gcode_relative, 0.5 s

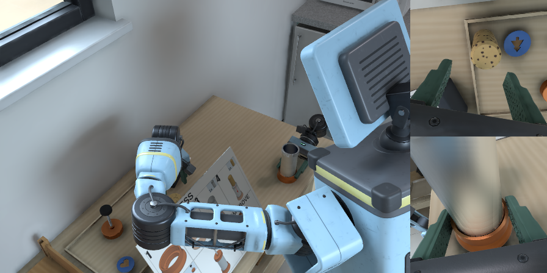R 448 -8 27, -36 84 -39, 92 40 0, 64. L 473 416 151, 1 -1 -100, -18 98 -1, 64. Base. Camera -350 642 1130, 68 -28 -68, -43 -90 -5

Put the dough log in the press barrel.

T1 G91 G1 X0.0 Y0.0 Z0.0 A0.0 B0.0 C0.0 S54.5
T2 G91 G1 X-5.0 Y4.5 Z-12.7 A-0.2 B0.0 C2.3 S64.4
